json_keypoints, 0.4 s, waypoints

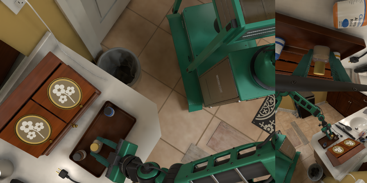R 410 -782 45, -39 -60 -70, 83 -56 0, 47. Camera 368 -626 975, -14 3 -99, 21 98 0
{"arm": {"points": [457.7, -710.5, 128.7, 382.7, -763.5, 44.6, 438.0, -800.4, 44.8]}}

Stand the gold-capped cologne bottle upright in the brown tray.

{"arm": {"points": [457.2, -710.7, 124.9, 386.2, -766.4, 40.8, 433.9, -798.0, 41.0]}}
